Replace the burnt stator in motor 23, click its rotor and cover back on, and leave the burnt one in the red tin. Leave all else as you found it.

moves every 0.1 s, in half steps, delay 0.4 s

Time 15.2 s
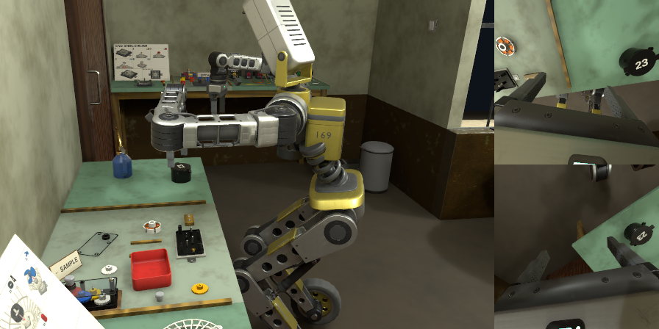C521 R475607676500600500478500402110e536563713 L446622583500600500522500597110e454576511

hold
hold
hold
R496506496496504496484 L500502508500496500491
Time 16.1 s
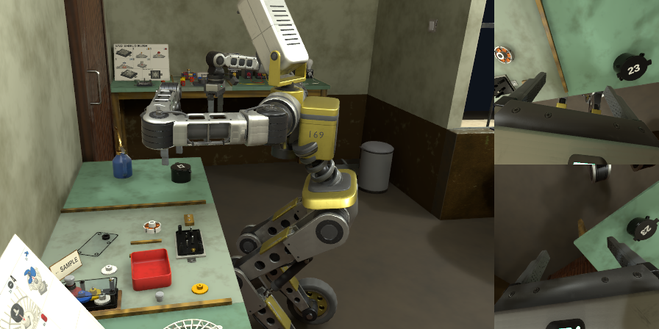C521 R473607678501600499475499403101e534563715 L443622586500600500523500597104e447576515

R479536477479522479500 L503512558500472500500
R477534477479522479500 L503512556500472500500
R477534479479522477500 L501512556500470502500
R477534477479522479500 L501512556502470502500
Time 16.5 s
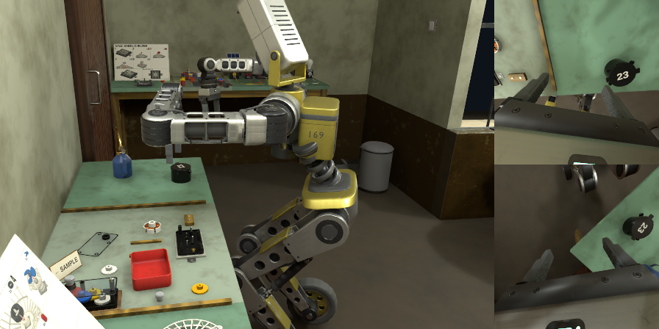C521 R470613674512598486463492408094e527563714 L443623594500600500508500600101e445577523

R477534477479524479500 L503512558502472500500
R475532477477524479500 L501512558500472500500
R475532477477522479500 L501514556500470500500e507498556
R475530477479522479500 L503516554500472500500
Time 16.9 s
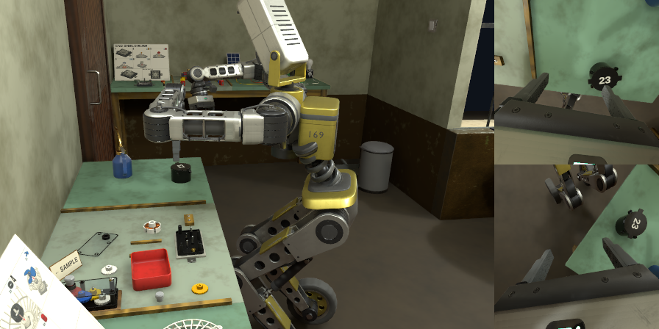C521 R465620670525591468446486417094e519566712 L444626607500600499487501599101e444578535

R473530473479522479500e463524482 L502524542502478500500
R470530472479522479500 L502536530502486500500
R470528468479524479500 L499538514500492500500
R470526464479524479500 L500530506500498502500
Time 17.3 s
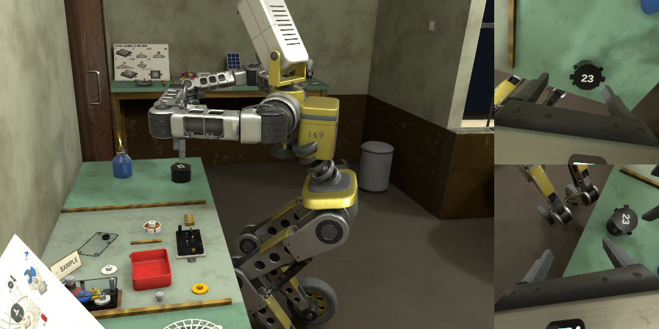C521 R459627665531580449430483430094e512572709 L444629619500600500465501594101e445579547

R468524460479522479500e473556477 L500516500
R466524458479522479500e475568475
R466524458479524479500e481568475
R468522454479522479500e484566471 L500500500
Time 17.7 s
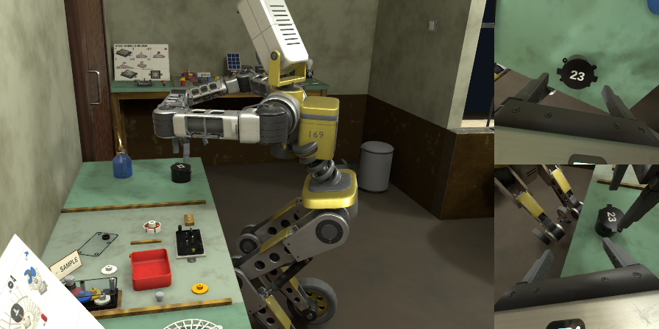C521 R453633659533565432417485446094e504578705 L445635626500600500454501589101e447582554

R471526451481520481500e490564470
R477532451483518483500e492560470
R488532459489512489500e497550476
R498528468e503536484
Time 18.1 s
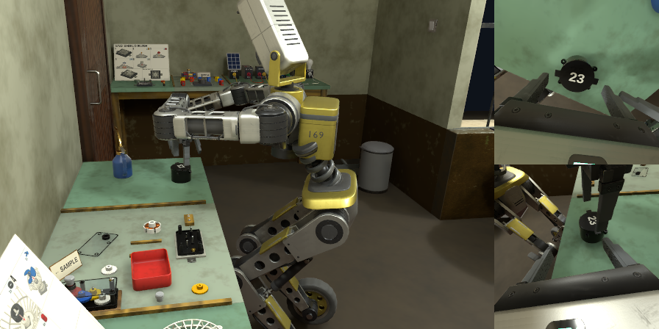C521 R447638651530550419409491460094e499591700 L445638626500600500454500589101e447583554

R503518482
hold
hold
hold
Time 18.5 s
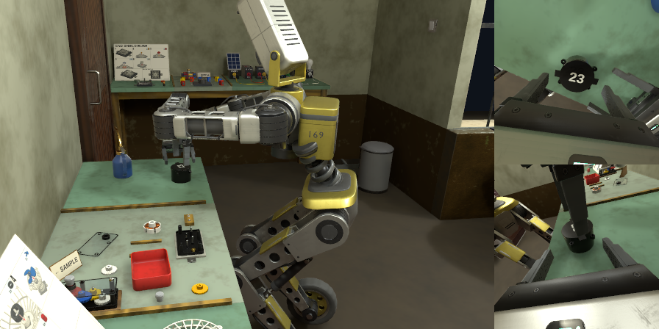C521 R441645640524534409403500475094e497603694 L444638626500600500454500589101e447583554

hold
R501506488 L500508500
R505512472 L498516500
R508518454 L496526500
R511520445 L498532500
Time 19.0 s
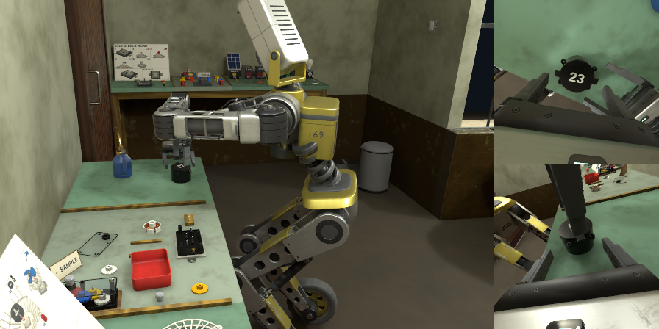C521 R442647637524534409403500475094e497606693 L445638626500600500455500589101e447583554

R511518451 L500528500
R508514464 L500520500
R503506482 L500512500
R502502494
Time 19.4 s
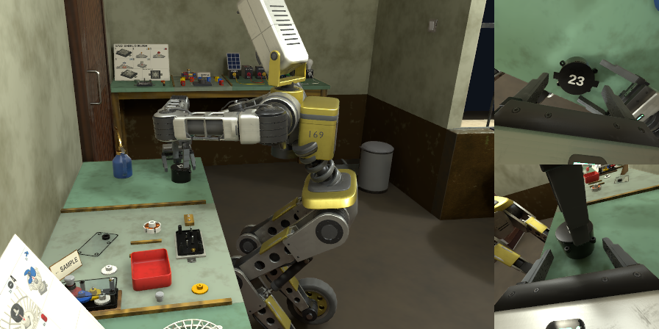C521 R443649632524534409403500475094e497607692 L444641626500600500455500589101e447585554

hold
hold
R500500500500502500465 L500500500500500500477
hold
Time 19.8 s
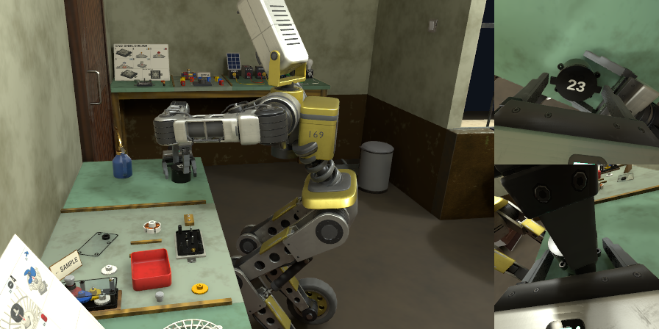C521 R444652624524534409403500475094e497610690 L444645626500600500455500589101e447587554

hold
hold
hold
hold
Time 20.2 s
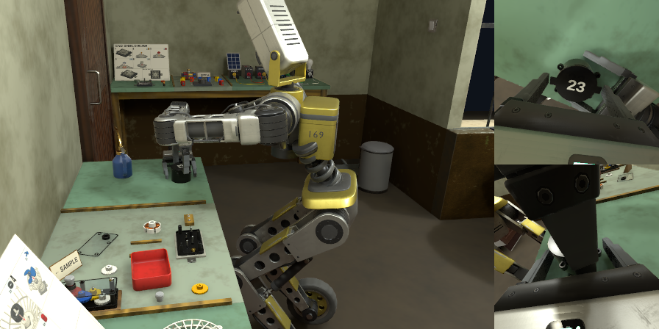C521 R444652624523534409403500475092e498610691 L444645626500600500455500589092e447587554

R500504500 L498496500
R500510500502500502500 L498494500
R500514500 L500488500
R500520502504498502500 L500488500
R500524502 L500488500
R500526502506500502500 L500488500
L498486500
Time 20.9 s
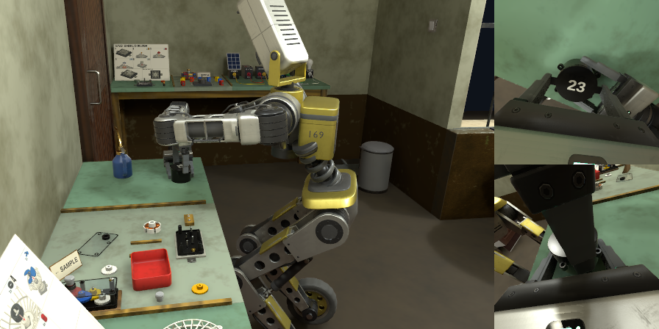C521 R444652624523534409403500476072e498610691 L444645626500600500455500589091e447587554

L498486500
R500522502 L498486500
R500516502504502502500 L498488500
R500510502502502502500 L492492492
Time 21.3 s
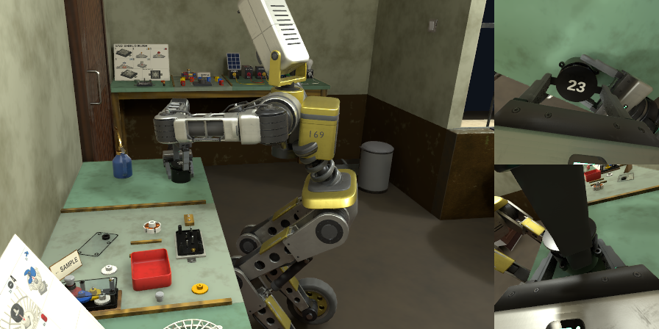C521 R444652624524534409403500475072e497610690 L444642626500600500455500589091e447586554

R500504502 L483494483
L468496468
R500504500500500500500 L456500456e492494456
R500502500 L443506443e491494448
